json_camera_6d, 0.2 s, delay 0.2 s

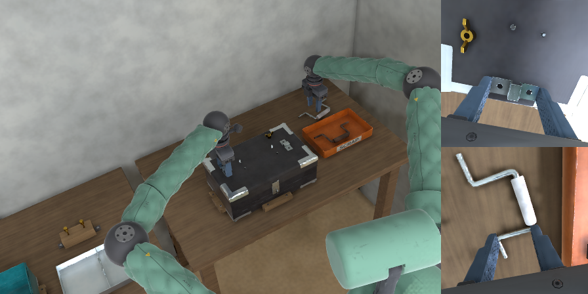R 402 -177 2030, 13 70 70, 53 55 -64, 42. L 13 71 1685, 13 70 70, 45 59 -67, 59. Base. Camera 1413, -12 -70 -70
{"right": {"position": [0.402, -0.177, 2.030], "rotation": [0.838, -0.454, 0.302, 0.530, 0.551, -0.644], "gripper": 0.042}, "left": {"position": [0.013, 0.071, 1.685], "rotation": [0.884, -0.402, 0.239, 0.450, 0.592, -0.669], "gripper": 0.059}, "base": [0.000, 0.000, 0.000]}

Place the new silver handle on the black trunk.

{"right": {"position": [0.446, -0.160, 2.044], "rotation": [0.779, -0.507, 0.369, 0.614, 0.501, -0.610], "gripper": 0.042}, "left": {"position": [0.015, 0.071, 1.684], "rotation": [0.884, -0.400, 0.241, 0.450, 0.592, -0.669], "gripper": 0.049}, "base": [0.000, 0.000, 0.001]}
